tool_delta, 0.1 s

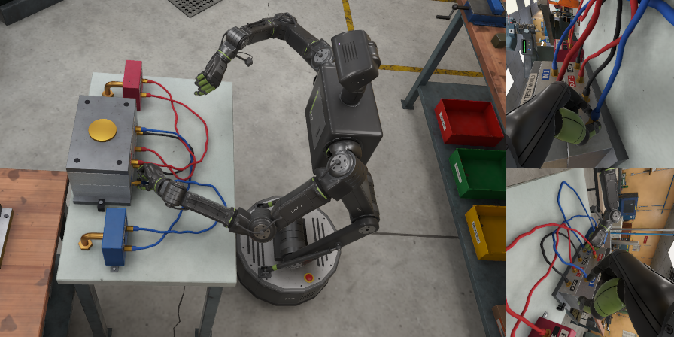R 6 1407 1255, -70 71 -3, 4 0 -100, 17, tips 15 24 124, 15 70 125, 6 43 74, -10 40 66, -21 39 60. L -166 1564 938, -70 71 6, 1 9 -100, 3, tips 19 -34 124, 16 -59 125, 6 -45 63, -10 -43 55, -22 -42 50. Base. Camera 1620, 12 83 55, 99 -14 0

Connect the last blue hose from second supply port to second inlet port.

R500500500500500500499t500500500i500500500m500500500r500501500l500501500 L496502502502500503497t501465483i507533482m500500499r500500500l501501500 B500500500
